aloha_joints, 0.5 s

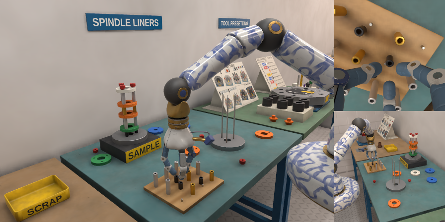R joints -28 49 37 82 -32 60 -15, 402 420 890, -1 0 -100, 7 100 -1, 23, tips 0 -20 146, 16 10 146, -17 10 146. Torso joints 520. Base. Camera -71 888 1289, 71 -64 -29, -68 -74 -4
[-0.482, 0.859, 0.653, 1.429, -0.555, 1.050, -0.255, 0.16, 0.000, -0.020, 0.146, 0.016, 0.010, 0.146, -0.017, 0.010, 0.146, 0.520, 0.000, 0.000, 0.000]

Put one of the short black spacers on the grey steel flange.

[-0.496, 0.899, 0.627, 1.450, -0.578, 0.988, -0.235, 0.18, 0.000, -0.021, 0.147, 0.018, 0.010, 0.146, -0.018, 0.011, 0.147, 0.520, 0.000, 0.000, 0.000]
